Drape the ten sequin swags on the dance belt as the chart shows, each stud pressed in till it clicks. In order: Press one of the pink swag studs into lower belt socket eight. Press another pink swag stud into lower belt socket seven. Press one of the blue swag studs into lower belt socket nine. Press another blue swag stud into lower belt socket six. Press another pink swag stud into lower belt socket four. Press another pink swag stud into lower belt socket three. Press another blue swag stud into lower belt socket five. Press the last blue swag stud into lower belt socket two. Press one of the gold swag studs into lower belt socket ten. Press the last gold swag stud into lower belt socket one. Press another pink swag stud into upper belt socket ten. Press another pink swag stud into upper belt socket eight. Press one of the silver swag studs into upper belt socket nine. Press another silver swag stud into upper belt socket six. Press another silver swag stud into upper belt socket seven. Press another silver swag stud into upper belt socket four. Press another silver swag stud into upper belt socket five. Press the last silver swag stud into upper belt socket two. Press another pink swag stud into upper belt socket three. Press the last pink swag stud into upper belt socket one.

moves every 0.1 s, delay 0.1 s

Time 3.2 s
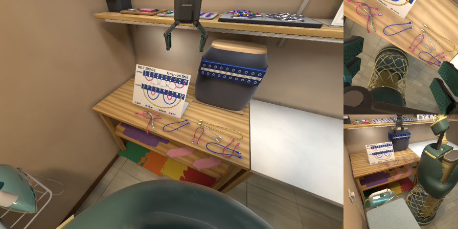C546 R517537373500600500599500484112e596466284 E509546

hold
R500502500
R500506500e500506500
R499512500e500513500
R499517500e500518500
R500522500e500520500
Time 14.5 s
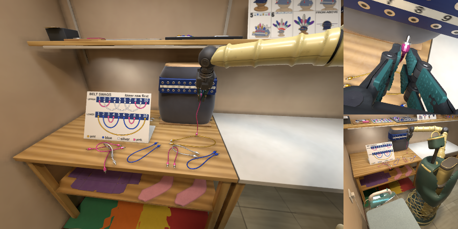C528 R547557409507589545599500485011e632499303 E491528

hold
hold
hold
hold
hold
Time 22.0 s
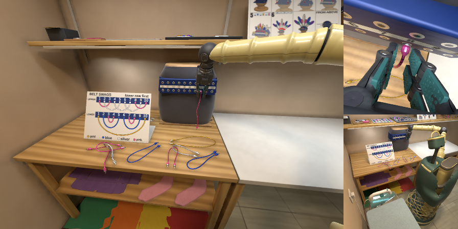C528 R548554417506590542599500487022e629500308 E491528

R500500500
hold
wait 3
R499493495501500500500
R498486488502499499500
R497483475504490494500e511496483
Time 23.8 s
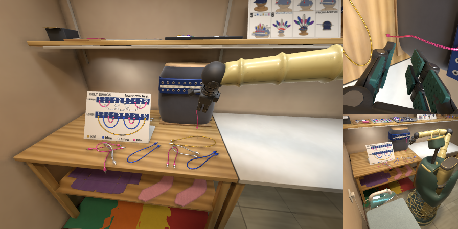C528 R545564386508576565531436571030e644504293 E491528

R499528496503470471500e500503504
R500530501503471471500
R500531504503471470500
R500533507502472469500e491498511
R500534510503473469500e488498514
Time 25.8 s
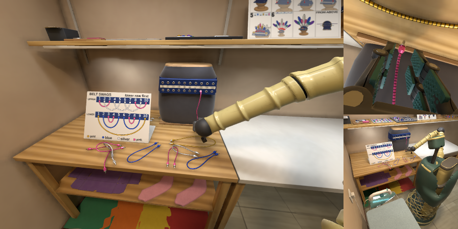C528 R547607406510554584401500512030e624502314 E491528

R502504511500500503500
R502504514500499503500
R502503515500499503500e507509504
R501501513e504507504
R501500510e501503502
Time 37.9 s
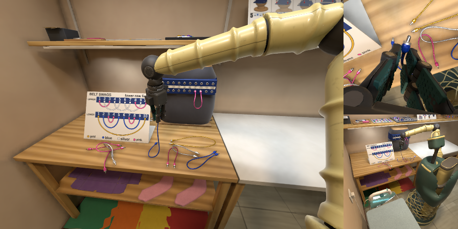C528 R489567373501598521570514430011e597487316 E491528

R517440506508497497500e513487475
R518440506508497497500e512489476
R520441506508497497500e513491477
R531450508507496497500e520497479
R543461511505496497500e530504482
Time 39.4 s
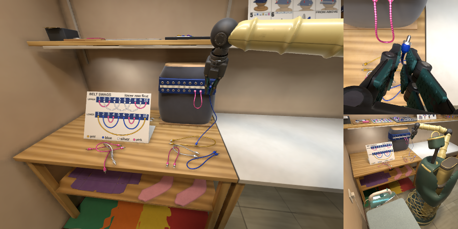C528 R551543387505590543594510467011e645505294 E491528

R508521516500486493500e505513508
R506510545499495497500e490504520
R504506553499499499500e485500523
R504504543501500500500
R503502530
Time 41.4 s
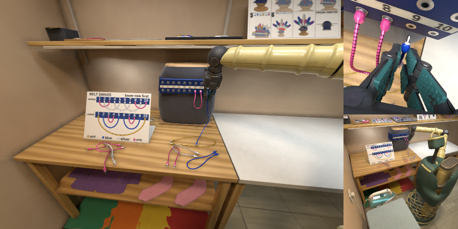C528 R557557411505589545599499489011e642511305 E491528

hold
hold
hold
hold
hold
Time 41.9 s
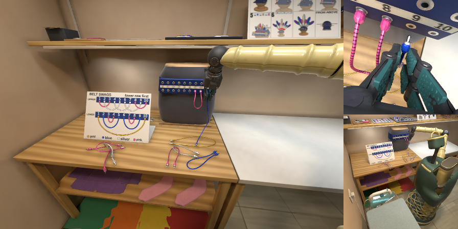C528 R557557411505589545599499489011e642511305 E491528

hold
hold
R499499505500500500507
R499498509
R499499508499500501500
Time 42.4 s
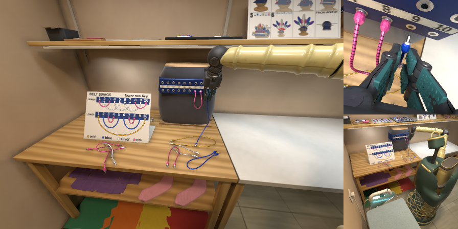C528 R557557412505589545599500489012e642511305 E491528

R500500506
hold
hold
R500499501
hold
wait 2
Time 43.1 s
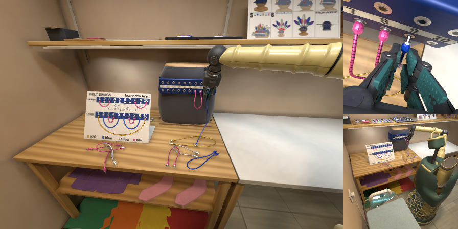C528 R557557414504590543599500489012e641511307 E491528

R500498502
R500496501
R500494501e501501500
R499493501e500501500
R499493501e500499499
hold
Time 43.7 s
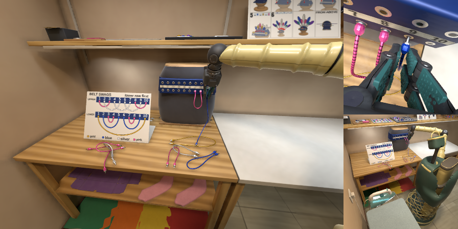C528 R557555414505590543599500489012e640511307 E491528

hold
R500499501501500500490
hold
hold
hold
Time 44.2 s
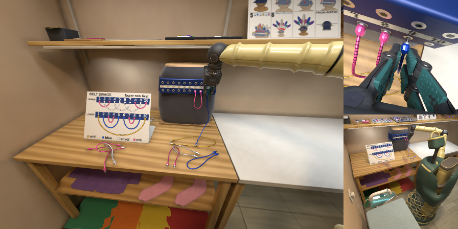C528 R557555414505590543599500489012e641511307 E491528

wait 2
R500498502500500500500
R500499504499500500500
R500499505
R500499506
R500500507
R500500507
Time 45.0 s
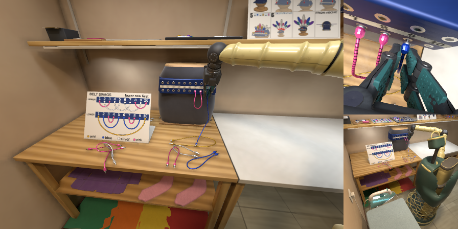C528 R557554415504591542599500489012e640511308 E491528

R500500505
hold
hold
R500500502501500500510
R500500501
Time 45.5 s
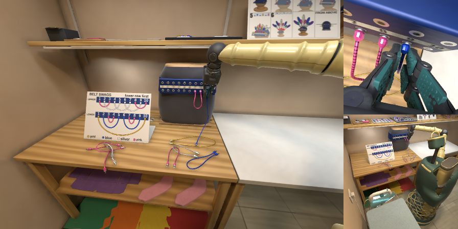C528 R557554416504591542599500489012e639510308 E491528

R500500500
R499499499
hold
hold
hold
hold
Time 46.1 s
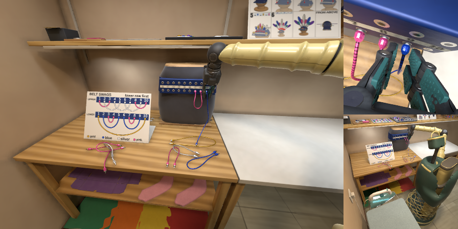C528 R557554416504590543599500489022e639510308 E491528

hold
hold
R499499499
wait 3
R499493495501500499500
R498487488502498499500
R495484474502490495500e509499487
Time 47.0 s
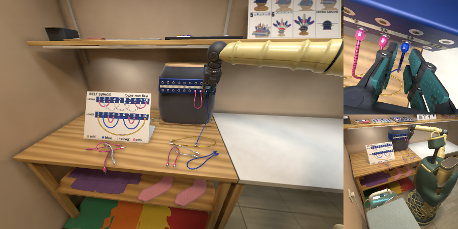C528 R557552414505590544599500489022e639510307 E491528

R494488463500480490506e513501485
R493500461498471486500e513504487
R492513462496465483500e512507492
R492519464495463481500e511509495
R492520464494462482500e510510496
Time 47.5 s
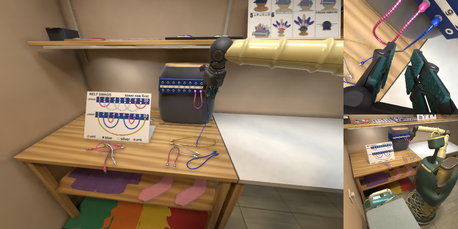C528 R553552395505590544590477537028e646511300 E491528

R491520463494461483500e510510496
R492520464494461483500e509509497
R492522468494461483500e507509500
R492525473493461484500e505511503
R493528479492461485500e503511506
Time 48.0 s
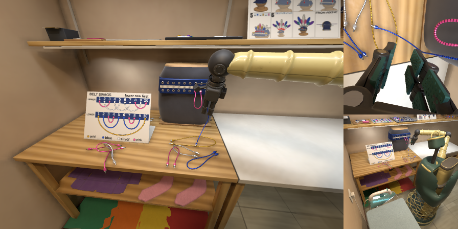C528 R548564377504592538530462587028e651516298 E491528

R493531485491461487500e501512510
R493536494489461488500e499512515
R494540503488461490500e496515520
R495546514487461492500e493518526
R496549522486461494500e489520530
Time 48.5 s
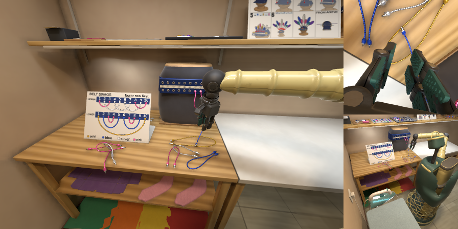C528 R545583373503597523454481587028e651523305 E491528

R495549526486463496500e486521532
R496546526488466498500
R497534519491475500500
R499520511495485501500
R499508505498493501500
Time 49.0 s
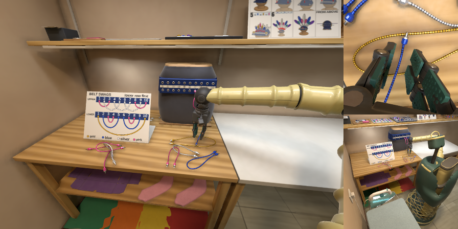C528 R543607385501600501412500548028e644533320 E491528

hold
hold
hold
hold
R500506499500501499491
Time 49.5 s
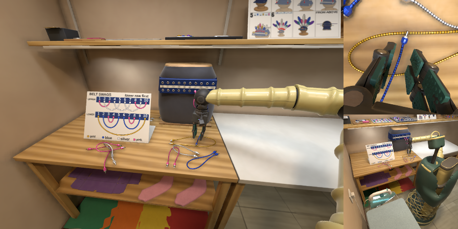C528 R543608386500600500410500544028e643534322 E491528

R500512499501502499500
R500517499501502500500
R501519499e502509503
R500516499500501500500e502509503
R500510499
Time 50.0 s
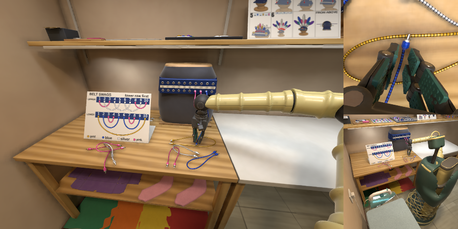C528 R544616386500600500412500547019e643536323 E491528

R500504500
hold
hold
R499499500500500500481
hold
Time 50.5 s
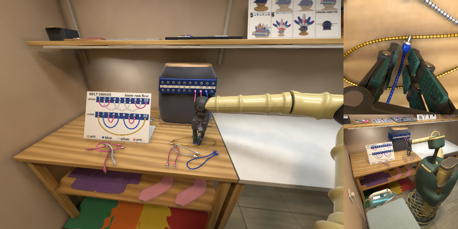C528 R544618386500600500412500547018e643538323 E491528

hold
hold
hold
hold
hold
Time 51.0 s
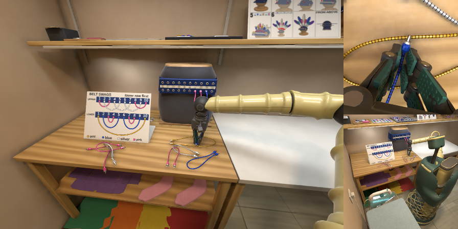C528 R543618386500600500412500547011e643538324 E491528

R500492495
R499481491500501500500
R498464486502508500500
R497454484503517500500e504481485
R497455489504529500500e502480486
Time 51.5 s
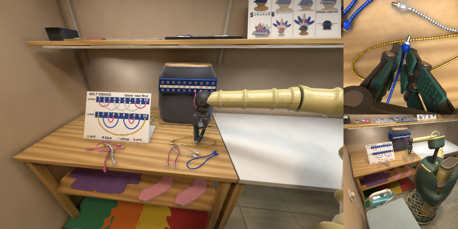C528 R543606381500600503416499555011e645534320 E491528

R497463498505539501500e498479488
R496469503505543503500e495479490
R496471504506543504500e495479490
R495473504507543504500e493479491
R493474505507543505500e491479492
